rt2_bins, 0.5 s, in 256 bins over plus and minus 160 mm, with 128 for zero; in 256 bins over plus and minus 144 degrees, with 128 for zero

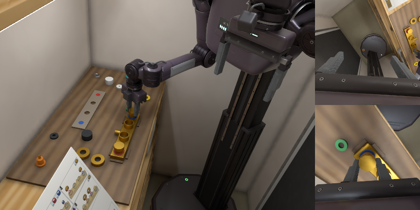R 312 -265 70, 0 0 -100, -17 98 0, 38. L 354 230 531, 0 0 -100, 19 -98 0, 110. Base. Camera 786 507 809, -49 -62 -61, -83 54 11

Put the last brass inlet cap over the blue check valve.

0 127 126 128 128 128 88 133 128 128 128 128 128 128 0 128 128 128
